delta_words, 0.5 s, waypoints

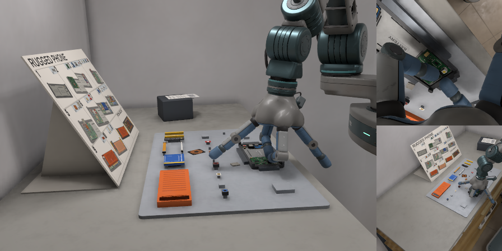R 167 281 734, -13 99 0, 3 0 -100, 8, tips 0 -13 128, 125 0 138, 0 13 128, -125 0 138. Camera 286, -1 24 97, 100 4 0

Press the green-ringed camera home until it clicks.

R left 1 up 5 near 15 tipnear 6 close 1t500500500i500500500m500499501r500500500
